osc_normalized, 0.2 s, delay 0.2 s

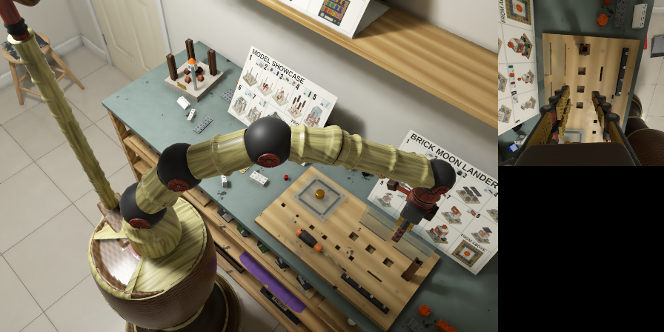R 597 -468 217, -1 1 -100, -97 -26 1, 40. Base. Camera -80 -640 1298, 35 47 -81, 79 -61 -1

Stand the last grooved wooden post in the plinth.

[-0.005, 0.021, 0.013, -0.002, 0.003, -0.003, 0.39, 0.000, 0.000, 0.000]
